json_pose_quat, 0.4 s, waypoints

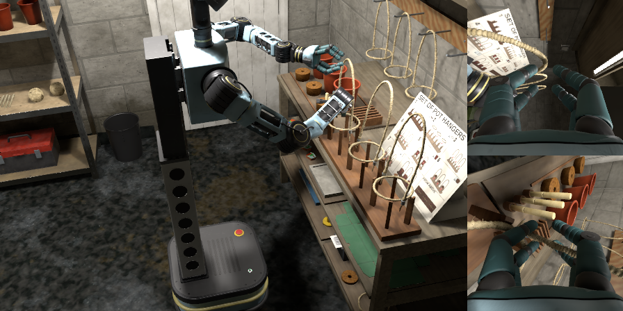R 588 80 909, 28 76 -59, 20 55 81, 20, tips 19 -19 131, 19 18 131, -19 18 131, -19 -18 131. L 544 7 1143, 77 -64 0, 0 0 100, 22, tips 18 19 131, 19 -19 131, -19 -19 131, -19 19 131. Base. Camera -102 -1537 1931, 12 80 -59, 98 -19 -7
{"right": {"position": [0.588, 0.080, 0.909], "rotation": [0.081, 0.157, 0.877, 0.447], "gripper": 0.020, "thumb": [0.019, -0.019, 0.131], "index": [0.019, 0.018, 0.131], "middle": [-0.019, 0.018, 0.131], "ring": [-0.019, -0.018, 0.131]}, "left": {"position": [0.544, 0.007, 1.143], "rotation": [0.640, 0.642, 0.300, 0.297], "gripper": 0.022, "thumb": [0.018, 0.019, 0.131], "index": [0.019, -0.019, 0.131], "middle": [-0.019, -0.019, 0.131], "ring": [-0.019, 0.019, 0.131]}, "base": [0.000, 0.000, 0.000]}

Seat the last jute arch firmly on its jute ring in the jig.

{"right": {"gripper": 0.021, "thumb": [0.019, -0.018, 0.131]}, "left": {"position": [0.548, 0.004, 1.144], "rotation": [0.640, 0.642, 0.300, 0.298], "gripper": 0.020, "thumb": [0.018, 0.018, 0.131], "index": [0.019, -0.017, 0.131], "middle": [-0.019, -0.017, 0.131], "ring": [-0.019, 0.017, 0.131]}}
